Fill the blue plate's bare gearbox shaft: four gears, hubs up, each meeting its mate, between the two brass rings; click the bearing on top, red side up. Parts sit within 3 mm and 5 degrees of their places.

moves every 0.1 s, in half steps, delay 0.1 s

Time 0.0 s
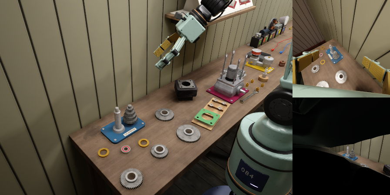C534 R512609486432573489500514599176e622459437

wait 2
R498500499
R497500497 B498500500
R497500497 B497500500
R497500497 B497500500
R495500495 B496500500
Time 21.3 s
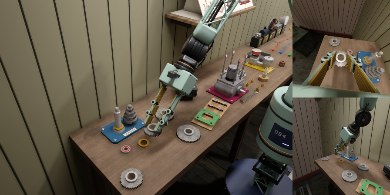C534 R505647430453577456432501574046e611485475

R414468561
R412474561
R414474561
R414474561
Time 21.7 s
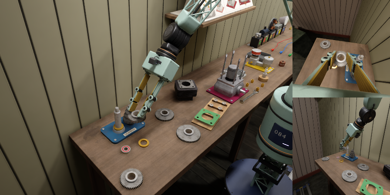C534 R489641441454577455432501573046e606488481

R421478553
R433484544
R452494529
R469500516
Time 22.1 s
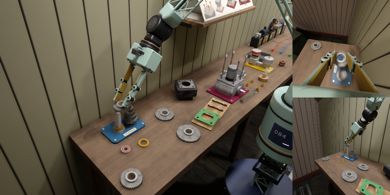C534 R473637452454577455432501573046e600493487

R485506506
R494506500
R498504499
hold
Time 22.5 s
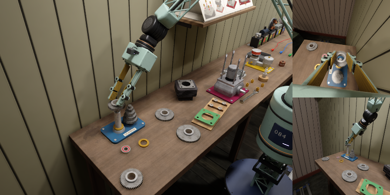C534 R469638454452576456432500574046e597495488

hold
hold
R502514500
R502530501
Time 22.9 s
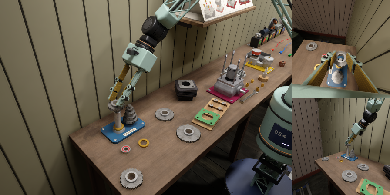C534 R469639454452576456433500574046e596496488

R500538500
R502534501
R502542501
R502554500
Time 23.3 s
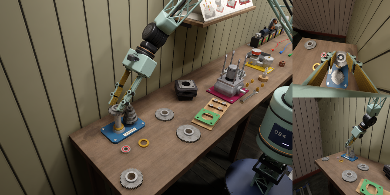C534 R469646454452576456432500574046e593498488

R500572500
R500578500
R500572500
R502554501
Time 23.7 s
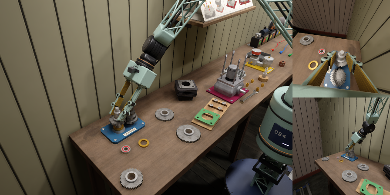C534 R469663454452575455432500574046e584507489

R502534501
R502520500
R500506500
hold
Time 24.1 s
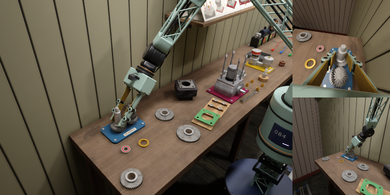C534 R469668454452575456432500574046e581510489

hold
R500500500500500500510
R502498500
R502496500
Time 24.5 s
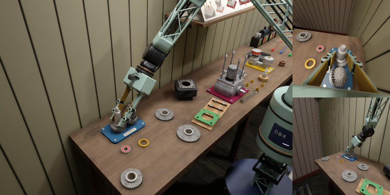C534 R469668454452576456432500574046e581510489

R500490500
R500476500
R500456500
R500424500
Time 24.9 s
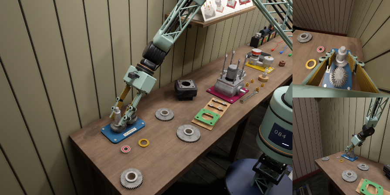C534 R469665454452576456432500574056e582509489

R500402500
R503398495
R504412484
R510446456500498500500
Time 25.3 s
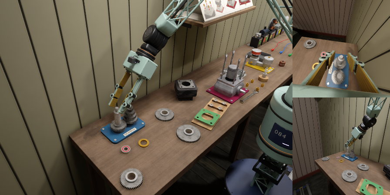C534 R469645454452576456433500574056e592499488

R519476427498494500500
R525504405498492500500
R528522398498492500506
R529534396498490500500
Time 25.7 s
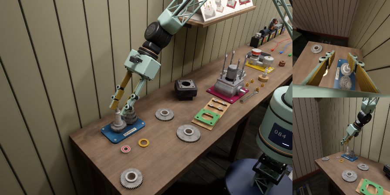C534 R473641438453575454430500571056e597495482

R528546400498490500500
R527550402498490500500
R527552402498490500500
R529554402498488500500
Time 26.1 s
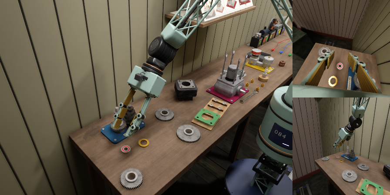C534 R479651417456575451426500567062e594498471

R529554402498490500500
R527554404498492500500
R526556407498494500500
R520560425
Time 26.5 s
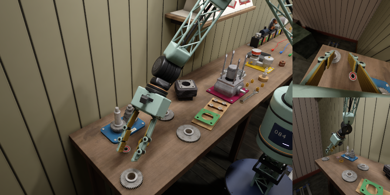C534 R485662397459575448422500562062e590504459

R515564445
R508556473
R504540491
R500520502
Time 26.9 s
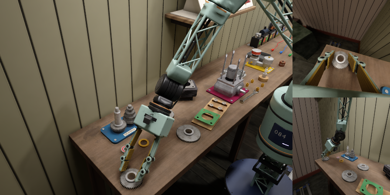C534 R487674387459575448421500561062e585511450

R500512502
hold
hold
R500500500
hold
